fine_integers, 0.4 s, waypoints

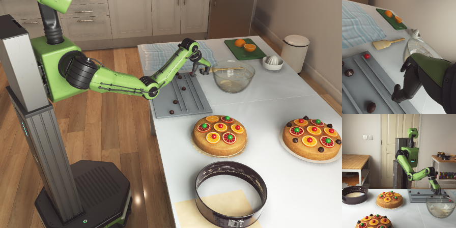R 698 -171 79, -9 6 -99, 99 -12 -10, 26, tips 16 18 107, 16 75 108, 6 44 74, -10 40 66. Base. Camera -296 -1197 907, 49 63 -61, 79 -62 0
69806,-17068,7893,-22802,-20063,459,2626,1578,1814,10657,1620,7510,10785,638,4369,7378,-980,4025,6609,0,0,0

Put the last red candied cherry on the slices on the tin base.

76145,-4795,4548,-19636,-23966,495,2629,1585,1820,10660,1608,7500,10785,639,4377,7355,-980,4024,6619,0,0,-2
